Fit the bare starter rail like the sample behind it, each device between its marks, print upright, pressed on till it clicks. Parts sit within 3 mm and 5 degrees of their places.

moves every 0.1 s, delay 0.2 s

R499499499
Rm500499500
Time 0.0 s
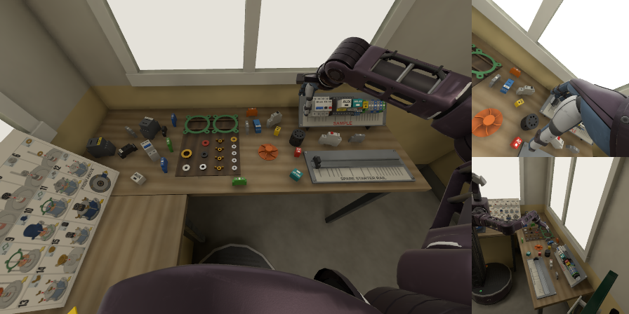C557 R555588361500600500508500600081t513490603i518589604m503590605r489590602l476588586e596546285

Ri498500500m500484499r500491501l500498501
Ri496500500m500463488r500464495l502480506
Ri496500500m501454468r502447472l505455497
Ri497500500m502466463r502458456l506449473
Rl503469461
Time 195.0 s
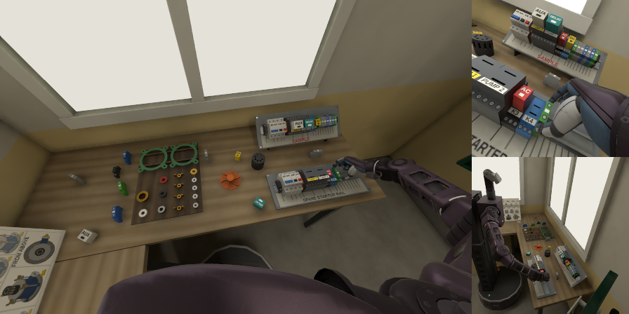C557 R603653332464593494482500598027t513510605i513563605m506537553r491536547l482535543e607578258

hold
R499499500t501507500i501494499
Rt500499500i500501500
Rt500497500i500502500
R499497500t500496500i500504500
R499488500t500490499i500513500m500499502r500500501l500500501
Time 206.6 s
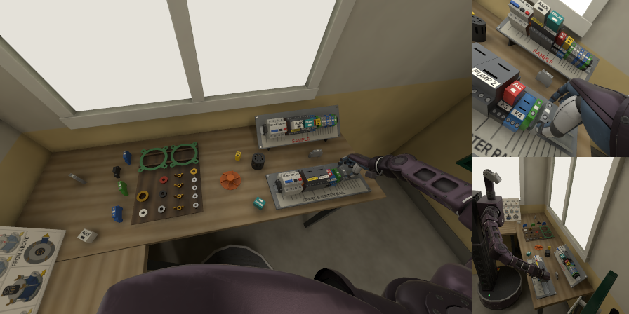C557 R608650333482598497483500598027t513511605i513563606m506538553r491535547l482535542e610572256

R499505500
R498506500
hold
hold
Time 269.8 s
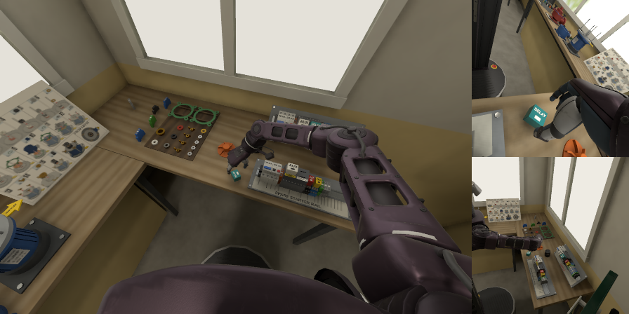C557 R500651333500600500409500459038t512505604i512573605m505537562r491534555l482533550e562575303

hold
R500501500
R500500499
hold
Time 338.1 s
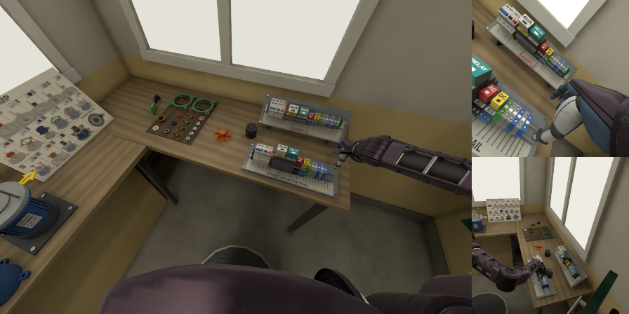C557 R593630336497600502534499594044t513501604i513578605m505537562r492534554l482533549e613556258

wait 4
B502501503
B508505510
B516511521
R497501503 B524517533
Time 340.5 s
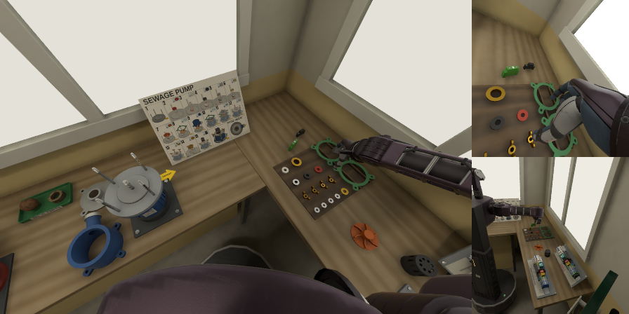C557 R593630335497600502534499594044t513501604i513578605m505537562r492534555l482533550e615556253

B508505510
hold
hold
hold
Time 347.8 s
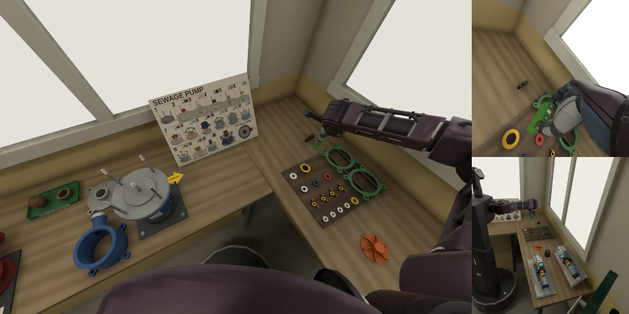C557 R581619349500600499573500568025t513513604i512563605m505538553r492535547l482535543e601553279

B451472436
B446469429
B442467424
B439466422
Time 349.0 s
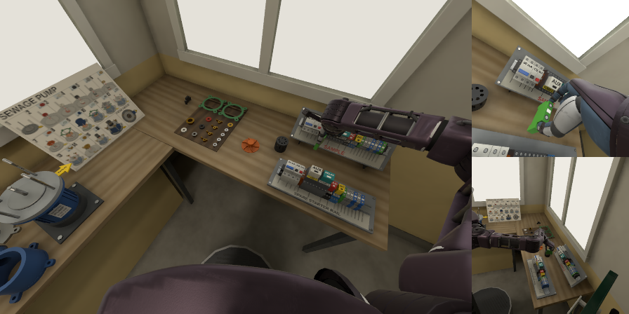C557 R580619350500600500573500568023t512514604i514561605m505538553r492536547l482535543e600553282

B480487473
B489493485
hold
hold
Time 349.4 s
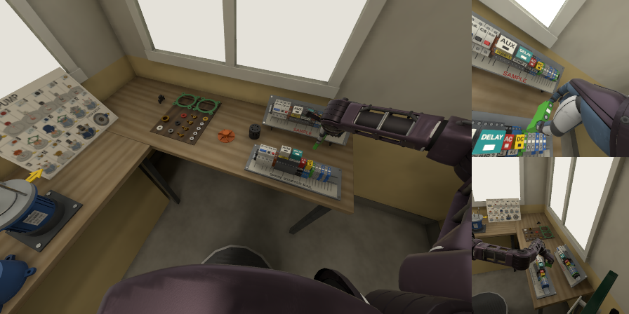C557 R579619350500600500573500569023t513514605i514561605m505538553r492536547l482535543e600553282

hold
hold
hold
hold
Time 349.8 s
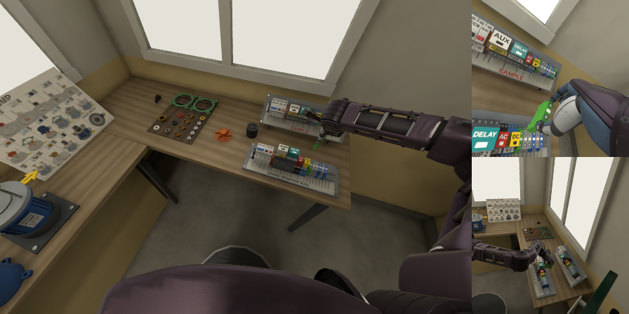C557 R580619350500600500573500569023t513514605i514561605m505538553r492536547l482535543e601553281

hold
hold
R505505495500497500500
R512512489500494500500
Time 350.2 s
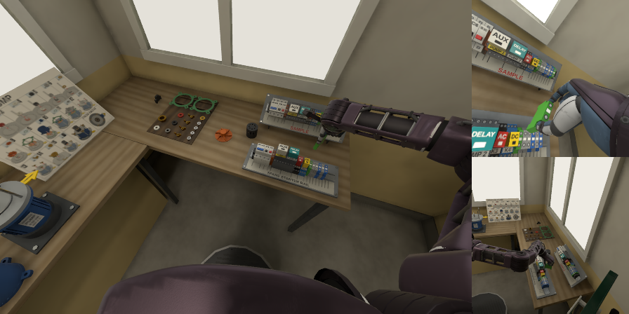C557 R580619350500600500573500568023t513514605i514561605m505538553r492536547l482535543e600553281

R519519483501490500500
R522522480501487500500
R524524479501484500500
R525526478501482501500
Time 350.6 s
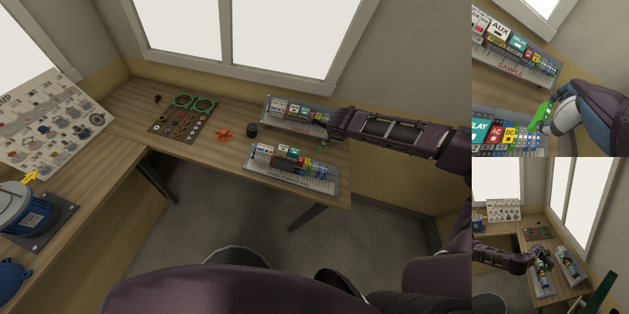C557 R584624347500600500568500574023t513514605i514561605m505538553r492536547l482535543e604555276

R524527479501482501500
R522529481501483501500
R516531486500486500500
R510531491500490500500
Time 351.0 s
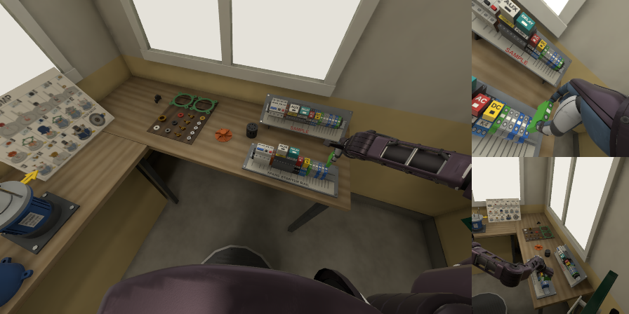C557 R594634338499600501548500587023t513514605i514561605m505538553r492536547l482535543e610558264

R504525495500495500500e498508502
R501517498e497504506
R500509499e498503504
R499505500
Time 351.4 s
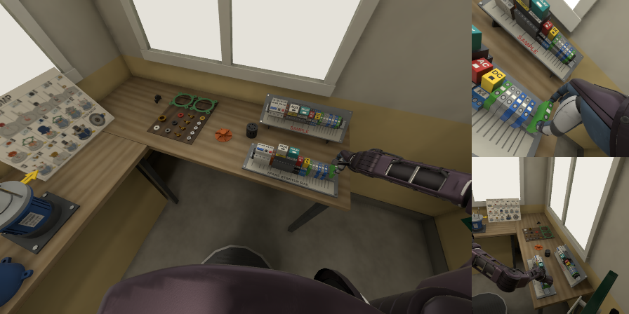C557 R599646334498600501535500594023t513514605i514561605m505538553r492536547l482535543e611562261

hold
R499500500
hold
hold
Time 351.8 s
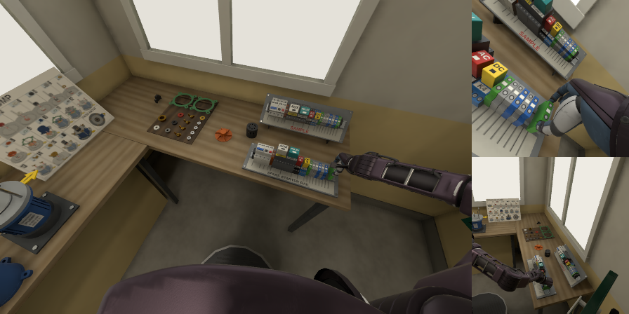C557 R600649334498600501535500594023t513514605i514561605m505538553r492536547l482535543e610563262

hold
hold
R499500500
hold
hold
R499499500
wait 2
R496501500
R493503501501499501500
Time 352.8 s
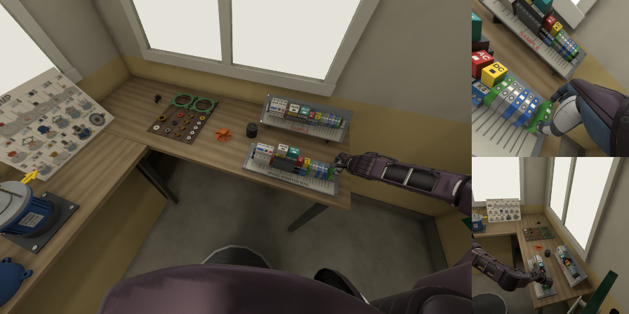C557 R600649334498600501535500594023t513514605i514561605m505538553r492536547l482535543e610563263

R492504502
R493504502t503516497i501485497
R495505501
R497505500
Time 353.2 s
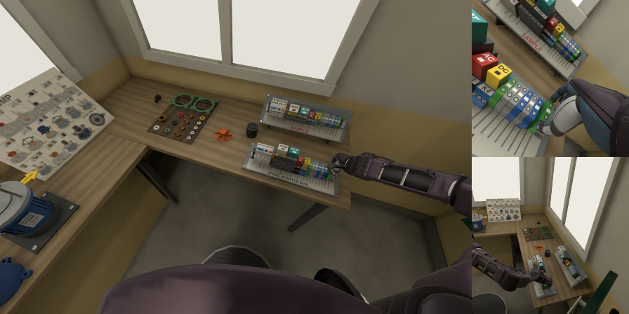C557 R598650335497600502534499594023t513514605i514561605m505538553r492536547l482535543e610564263

R499506500
R499506500
hold
Rt500516497
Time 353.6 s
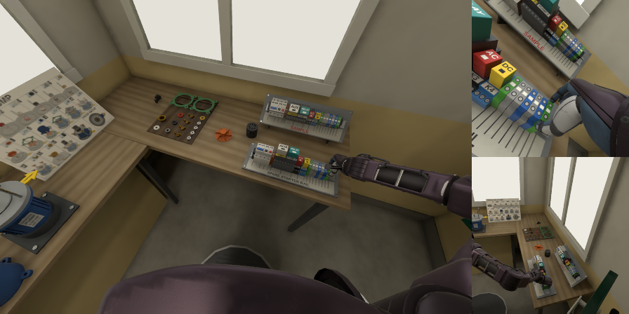C557 R597653336497600502534499594023t514513605i513561605m505538553r492536547l482535543e609565264

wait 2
R499505500
R499507500
R499510499500500500500
R500512499
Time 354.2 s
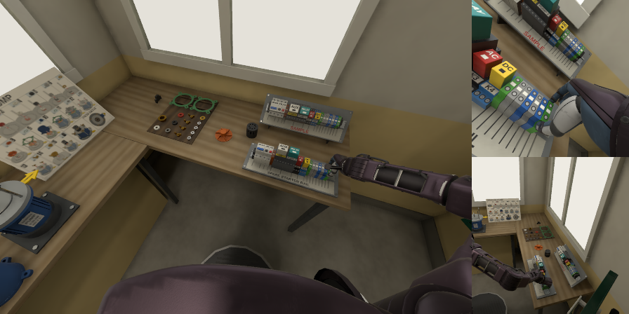C557 R597653336497600502534499594023t514513604i513560605m505538553r492536547l482535543e609566265

R500515499
R500516499
R500516499
R500515499
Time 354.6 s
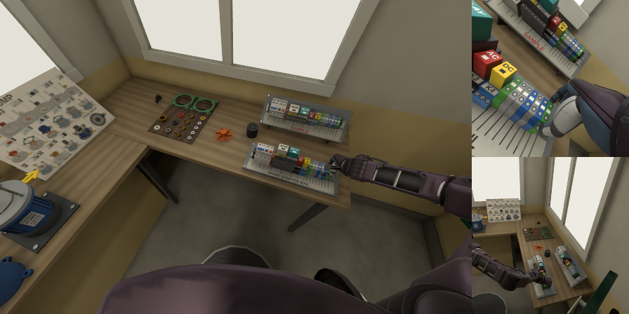C557 R597653337497600503534498594024t513512604i513560605m505538553r492536547l482535543e609567266

R500511499
R500506499
R500503499
R500500499
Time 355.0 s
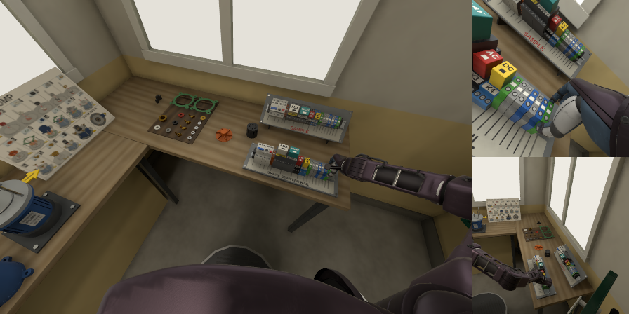C557 R597653337497600503534499594024t513512604i513560605m505538553r492536547l482535543e609567266

R499498499
R499497499
hold
hold
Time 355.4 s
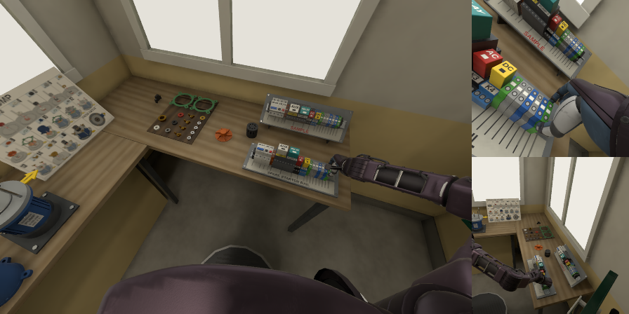C557 R597653335497600502534499594024t513513604i513560605m505538553r492536547l482535543e609566264

R499499500t500512498i501489497
R498500500t500504500i500496500
R498499500t500499500i500501500
R498497500t500497500i500503500
R497489500t501496500i501505500
R495480501500502500500t500492500i500511500m500499504r500499504l500499503
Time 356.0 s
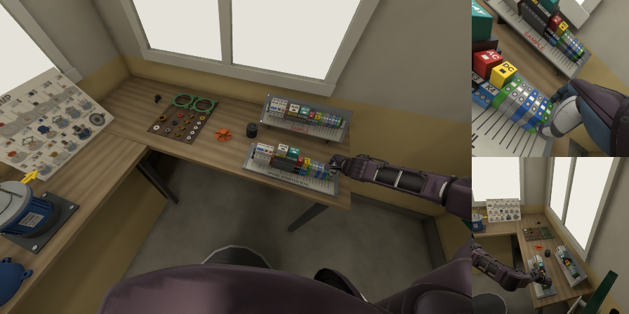C557 R596653336497600502534499594025t513511605i513561606m505538553r492536547l482535543e609566264

R488472505501507501500t500496500i500509500m500499506r500499503e502488500
R481469508501512502500t500499500i500505500m500499506r500498506l501498505e499489506
R476468510501516503500t500502500m500500505r500500503l500500503e497489510
R475469510501518504500r500500503l500500501
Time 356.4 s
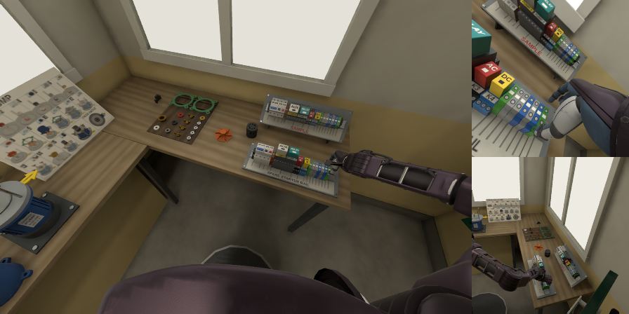C557 R594646336497600503538499593036t513505605i513571606m506537557r492535550l482534545e610563263

R476470510501518503500m500500502r500500502l500500501
R478470509502517503500r500499502
R480474508501513502500l500500501
R484479506501509501500r500500501l500500501
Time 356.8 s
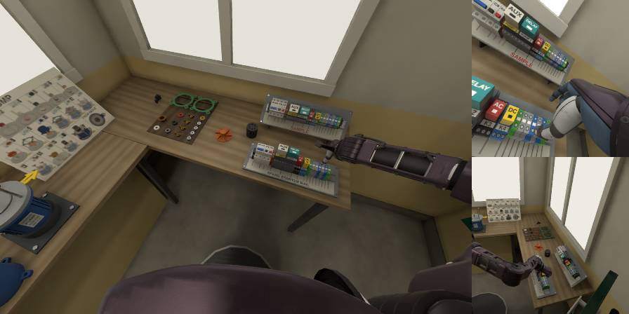C557 R585634341493600506558499581035t513507605i513572606m505537562r492534554l482534548e608560268

R490488503500505500500
Rl501499501
hold
hold
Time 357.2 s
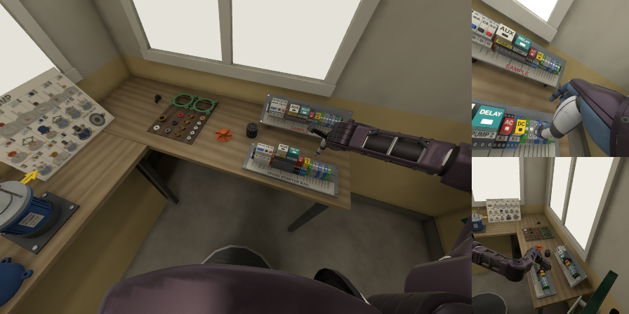C557 R579626343492599508569499572035t513507605i513572606m505536562r492534555l482534549e606558272

B502501502
R499499500 B508503508
B517506517
R498500503500500500500 B526509527
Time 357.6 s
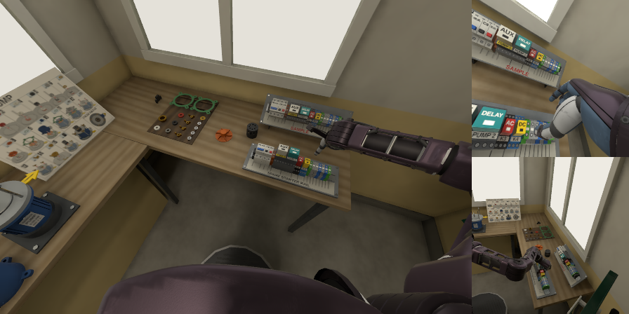C557 R579625344492599508569500572035t513507605i513572606m505536562r492534555l482533550e606558273

B534512536
B541516544
R499501501 B547519551
B553521557
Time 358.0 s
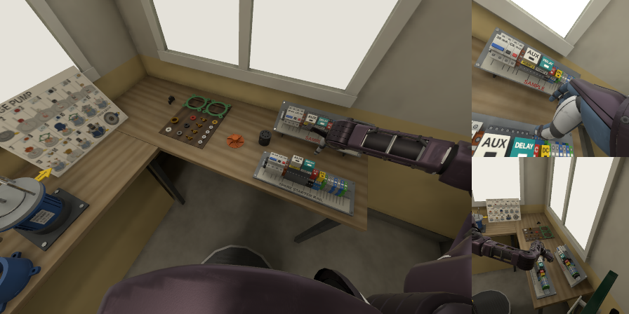C557 R579625344492599508569499572035t513507605i513572606m505536562r492534555l482533550e607558269

B558523562
B562525567
B564526569
B565526570
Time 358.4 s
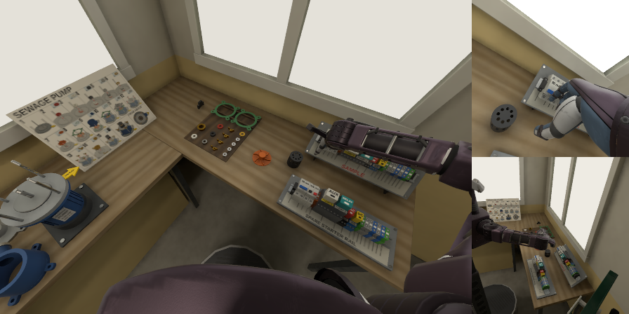C557 R579625344492599508569500572035t513507605i513572606m505536562r492534555l482533550e607558267

B565526570
B565527570
B563526568
B559524564
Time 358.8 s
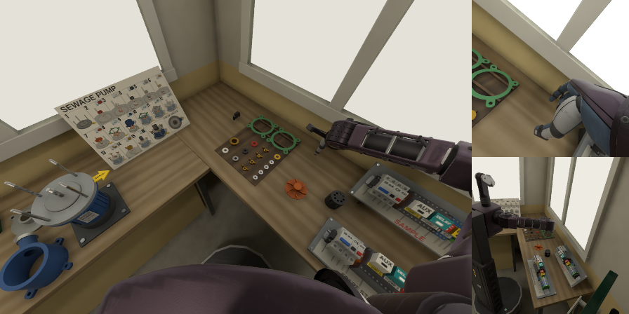C557 R579625343492599508569500572035t513507605i513572606m505536562r492534555l482533550e608558266

B555522559
B550520553
B542516546
B536513539
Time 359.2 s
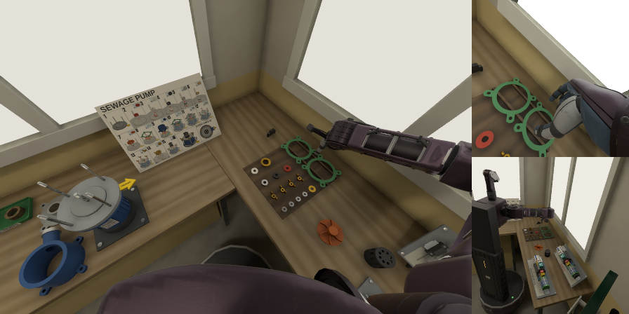C557 R579625343492599508569500572035t513507605i513572606m505536562r492534555l482533550e608558267

B528510530
B520507521
B511504512
hold
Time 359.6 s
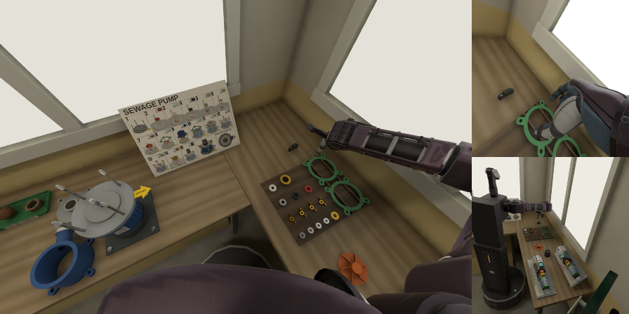C557 R579625343492599508569500572035t513507605i513572606m505536562r492534555l482533550e607558269

hold
hold
hold
hold
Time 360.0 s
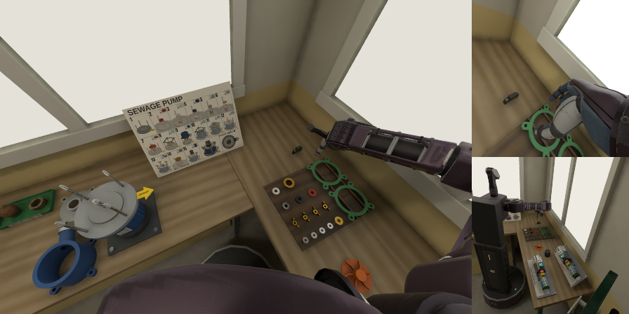C557 R579625343492599508569499572035t513507605i513572606m505536562r492534555l482533550e606558272

hold
hold
hold
R497507507500502500500
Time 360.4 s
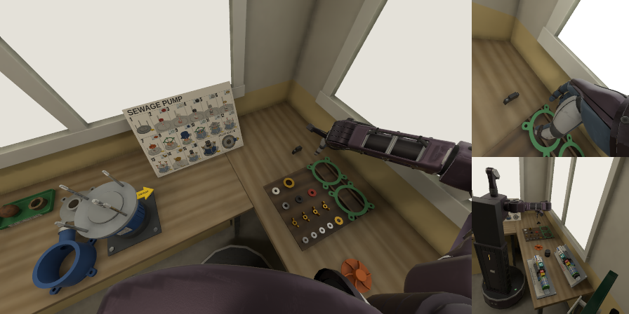C557 R579625343492599508569500572035t513507605i513572606m505536562r492534555l482533550e606558272

R495516515501504500500
R493526525501507501500
R492533531502510502500
R491538535502513502500
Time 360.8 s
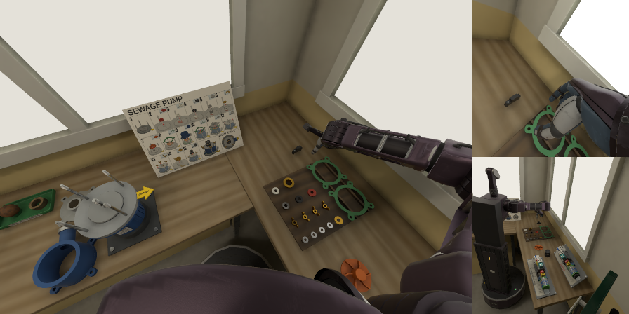C557 R578630347492599509572499569035t513507605i513572606m505536562r492534555l482533550e604560276

R491539535502514501500
R491535533502512501500e460523527
R492530528502509501500
R495522518502506500500
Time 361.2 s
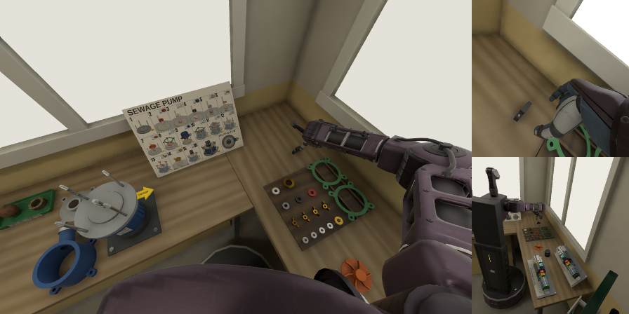C557 R575645361491599512583501556035t513507605i513572606m505536562r492534555l482533550e591569287

R498517508
R499510502
R500504500
R499500500501500500500
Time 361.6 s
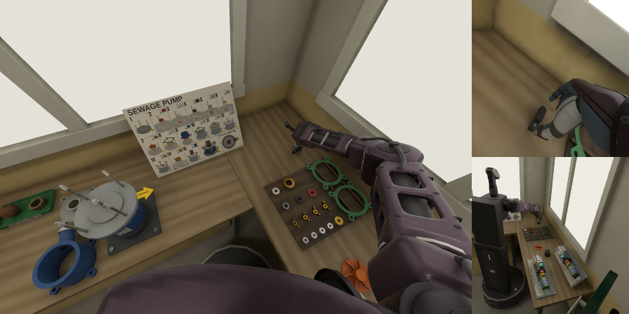C557 R574654368491599514586500550035t513507605i513572606m505536562r492534555l482533550e579577294

hold
hold
hold
R499505499500501500500
R499510499500502500500
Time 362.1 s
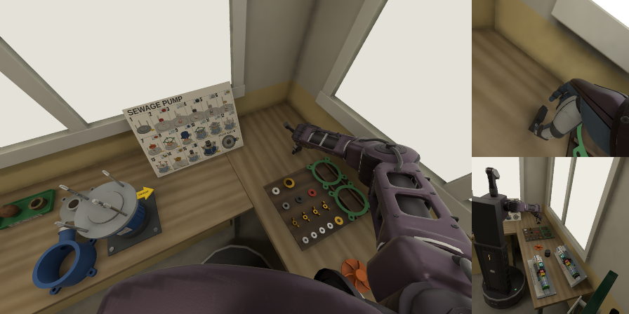C557 R574654368491599515586500550035t513507605i513572606m505536562r492534555l482533550e578578294

R499511500
R500507500
R499504499
R499501499
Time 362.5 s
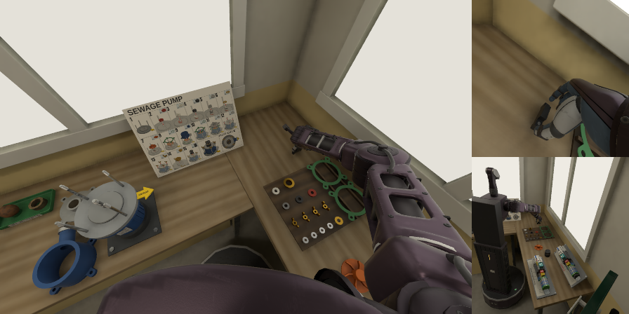C557 R574658368491599515587500549035t513507605i513572606m505536562r492534555l482533550e576580294

hold
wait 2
Rt500512500i500490500
hold
Rt500511500i500489500
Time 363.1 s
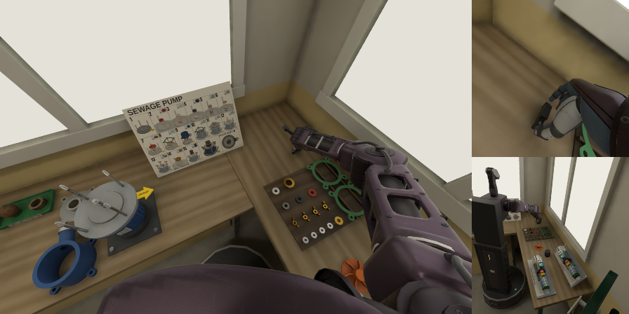C557 R574658368491599515587500549035t513507605i513572606m505536562r492534555l482533550e576581294

Rt500510500i500487500
Rt499510500i500487500
Rt500503500i500492499
R499500499t500504499
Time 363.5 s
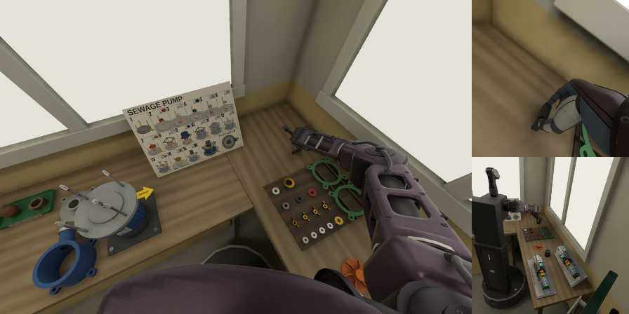C557 R574658368492599515587500549015t513520605i513559606m506536562r492534555l482533550e576581294

Rt501510497i502489496m500500498r500500498l500500499
Rt502517495i503485495m500500497l500500498
Ri502484495r500500497
R499494499t501517495i502483495m500500497l501500498
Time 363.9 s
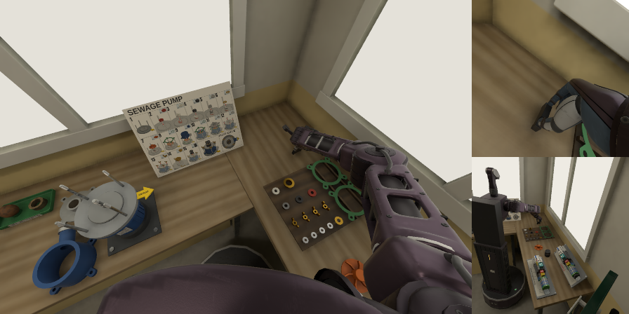C557 R574658368492599515587500549012t513521605i513555606m506537562r492534555l482533549e576581294

R499483499i502483494r500500498l501500498
R500471496500499500500m500500497r500500498
R501461490500497500500r500500498l500500498e527473493
R502458481500492500500
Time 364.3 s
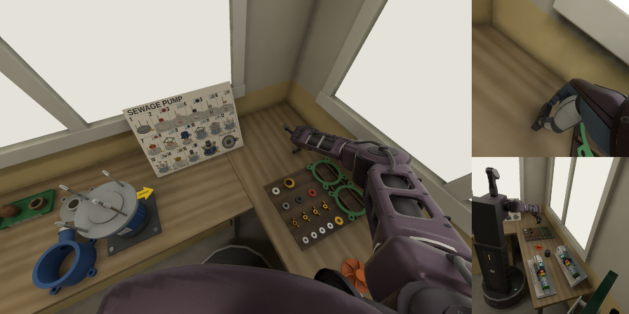C557 R574656368492599515587500549011t513522605i512555606m506537558r492534552l483533547e577579294

R503458473500488500500m500500498r500500498l500500498
R505460465500484500500
R506462459500481500500
R506466457500481500500m500501498r500501498l500501499
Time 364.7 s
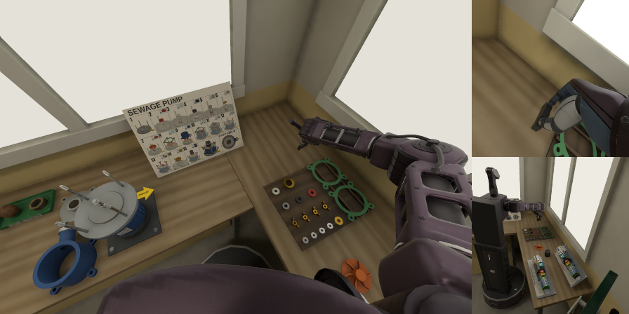C557 R575641362490598515582500557012t513521605i513554606m506537555r492534550l482533545e590569288

R505470459499483500500e532477459
R504474465499487500500
R503479472499490500500
R501487482r499501499l500501500
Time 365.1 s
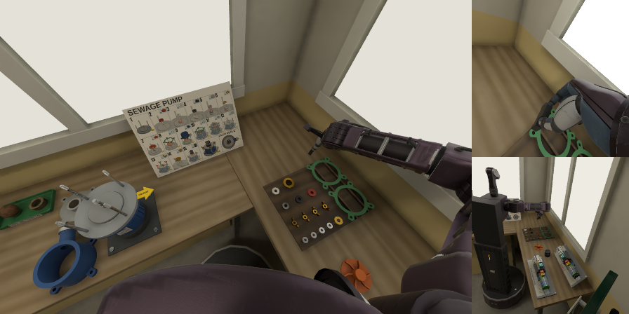C557 R577627346487598512566499575012t513521605i513554606m506537553r492534548l482534543e606559273

R500494491500497500500
hold
hold
hold
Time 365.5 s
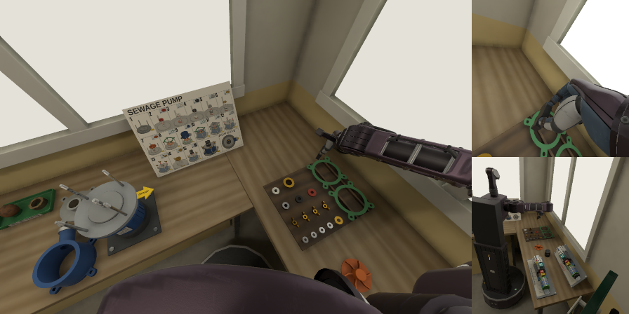C557 R578621338486599511559499581012t513521605i513554606m506538553r491535547l482535543e610556264

hold
hold
B496498496
B489496489
B480493482
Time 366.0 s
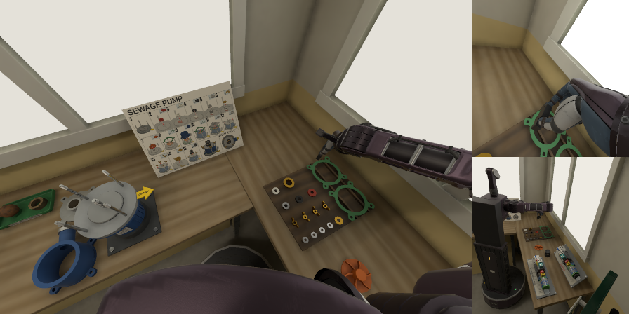C557 R578621338486599510559500581012t513521605i513554606m506538553r491535547l482535543e611556264

B473490474
B465486467
B458484460
B452483455
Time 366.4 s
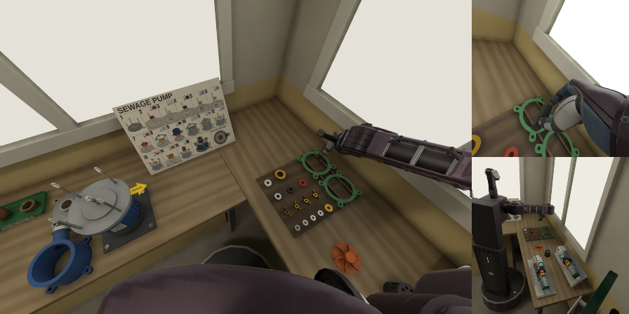C557 R579621338486599510559500581012t513521605i513554606m506538553r491535547l482535543e610556266

B447482450
B442480444
B438478441
B435477438
